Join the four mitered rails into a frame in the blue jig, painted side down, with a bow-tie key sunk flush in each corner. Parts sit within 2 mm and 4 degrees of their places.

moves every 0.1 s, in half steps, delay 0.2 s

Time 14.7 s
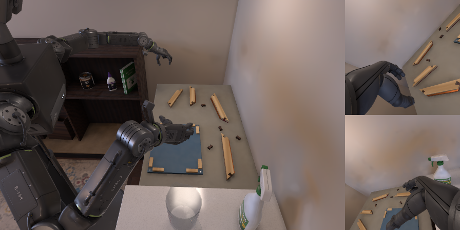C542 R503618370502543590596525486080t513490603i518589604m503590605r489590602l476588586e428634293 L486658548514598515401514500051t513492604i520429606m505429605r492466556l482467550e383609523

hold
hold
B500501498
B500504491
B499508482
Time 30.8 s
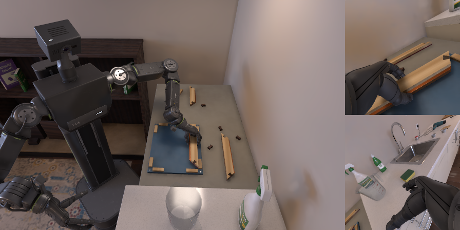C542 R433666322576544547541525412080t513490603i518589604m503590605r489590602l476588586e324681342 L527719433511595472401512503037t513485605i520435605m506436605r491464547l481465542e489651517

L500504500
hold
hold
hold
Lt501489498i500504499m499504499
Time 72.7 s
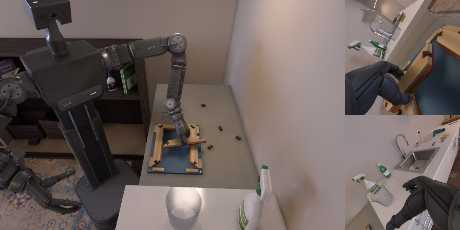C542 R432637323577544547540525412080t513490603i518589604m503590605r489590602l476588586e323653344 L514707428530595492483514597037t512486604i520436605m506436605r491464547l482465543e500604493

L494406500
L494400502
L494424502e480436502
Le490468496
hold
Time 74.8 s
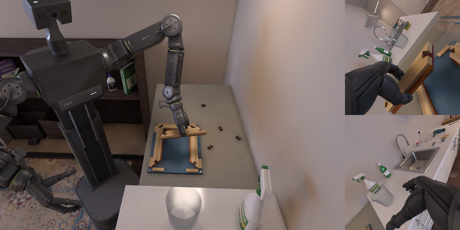C542 R432637323576544547540524412080t513490603i518589604m503590605r489590602l476588586e323653344 L511686422530595490488514598037t512485604i520436605m506435605r491464547l482465543e494581486

R494502500 L456492419500520500500e507516450
L464496435500518500500e509522468
L475498459
hold
hold
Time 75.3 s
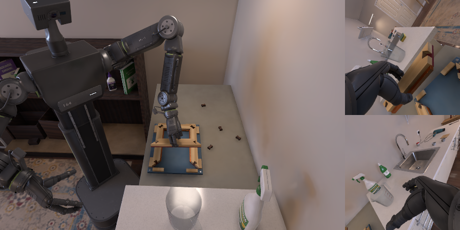C542 R432637323576544547540525412080t513490603i518589604m503590605r489590602l476588586e323653344 L502683404528595487503513599037t512485604i520436605m506435605r491464547l482465543e493578470

L494498498498502500500
hold
L494500500
L494500500
R494506500 L494504500
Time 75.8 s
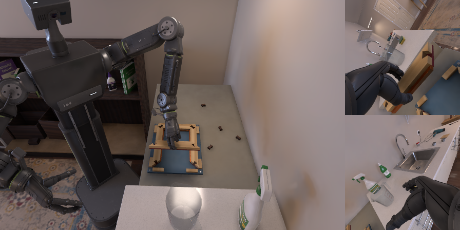C542 R432637323576544547540525412080t513490603i518589604m503590605r489590602l476588586e323653344 L501683402528595485506513599037t512485604i520436605m506435605r491464547l482465543e493579469

R494516500e530516491 L494514500e508528508
R494532500e530532491 L494530500e508544508
R492550498e530550493 L494546500e508560508
R492564498e528560495 L494560498e512574506
R494568500e528562495 L494564498e512576506
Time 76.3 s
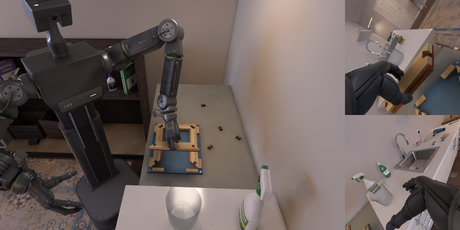C542 R432640323576544547540524412080t513490603i518589604m503590605r489590602l476588586e323655344 L501686402528595485506514599037t512485604i520436605m506435605r491464547l482465543e494581469

R494564500e528562495 L496562500t503480495i499511497m499508498e510576506
R494558500e530558493 L496556500e508570508
R494554500e530556491 L494552500e508568510
R494554500e530556491 L494552500e508568510
R494556500e530558491 L494552500e508568510
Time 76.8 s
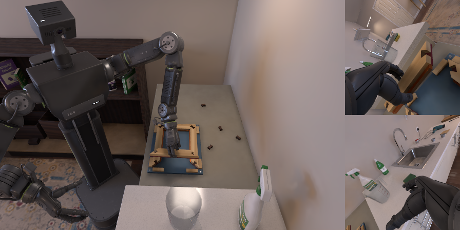C542 R432653323576544547540525412080t513490603i518589604m503590605r489590602l476588586e323667345 L501699402528595485506514599037t513485604i520436605m505435605r491464547l482465543e494594469

R494556500e530558493 L494552498e508568510
R494554500e530556491 L494550498e508566510
R494544500e532552489 L494540498e504558512
Re532536487 L496524500e504542512
Lt501480496e504526512
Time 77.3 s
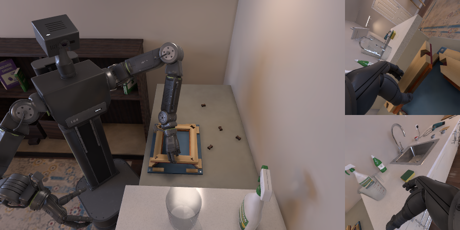C542 R432664323576544547540525412080t513490603i518589604m503590605r489590602l476588586e323678345 L501710401528595485506514599037t513485604i520436605m505435605r491464547l482465543e494605469

hold
L494502500
hold
hold
hold
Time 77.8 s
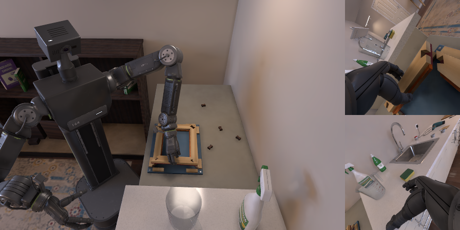C542 R432666323576544547540524412080t513490603i518589604m503590605r489590602l476588586e323682344 L501712402528595485506514599037t513486605i520436605m505436605r491464547l482465543e493608469

L498504496504500496500
R494504500 L500510492506500492500
L500512492t500480495i499511498
L498510494
L496510498500500498500
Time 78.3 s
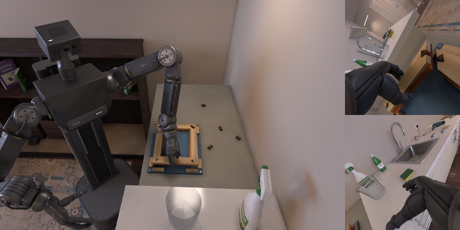C542 R432666323576544547540524412080t513490603i518589604m503590605r489590602l476588586e323682344 L502713401530595487506511599037t513486605i520436605m505436605r491464547l482465543e493608467

L496510500
L494514500
L494518500
L494518504
L496514506
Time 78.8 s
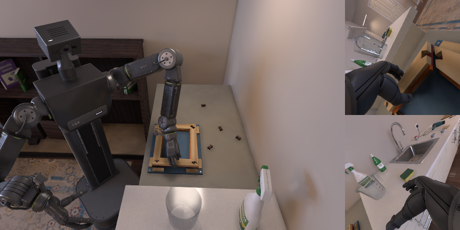C542 R432666323576544547540524412080t513490603i518589604m503590605r489590602l476588586e323682344 L502715401531594488506511599037t512485604i520436605m505435605r491464547l482465543e493609464

L496514506
L496514504
L496518502
L494518500
L494514498
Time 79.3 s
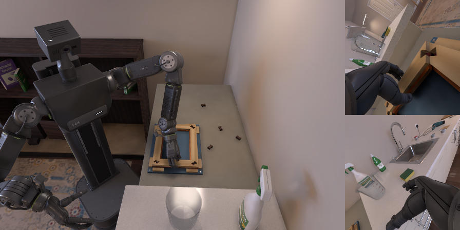C542 R432666323576544547540525412080t513490603i518589604m503590605r489590602l476588586e323682344 L502718402531594488506511599037t512485604i520436605m505435605r491464547l482465543e494612464

L494508496
hold
hold
hold
Lt501490498i500506499m500504499
Lt500499500i500500501m500500501
